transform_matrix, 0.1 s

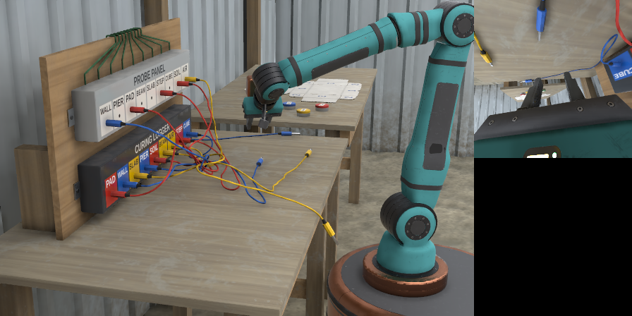R 520 -87 120, 13 -68 -72, 98 20 0, 43. Camera 594 1914 637, -1 -95 -30, -100 1 -1
matrix: -0.143 0.981 0.133 0.520 0.710 0.195 -0.677 -0.087 -0.690 -0.002 -0.724 0.120; gripper: 0.043

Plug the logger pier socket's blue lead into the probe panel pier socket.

matrix: -0.140 0.981 0.133 0.518 0.705 0.193 -0.682 -0.065 -0.695 -0.002 -0.719 0.061
